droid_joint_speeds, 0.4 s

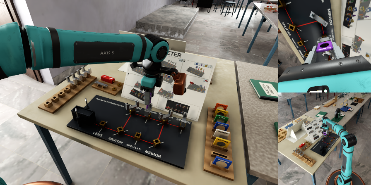R joints 17 4 98 0 78 57, 667 -181 135, 1 0 -100, 96 28 1, 49. Base. Camera 200 -468 580, 64 47 -61, 61 -79 3

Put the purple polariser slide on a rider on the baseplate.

[0.00, 0.01, 0.03, 0.00, -0.04, 0.00, 0.64, 0.000, 0.000, 0.000]
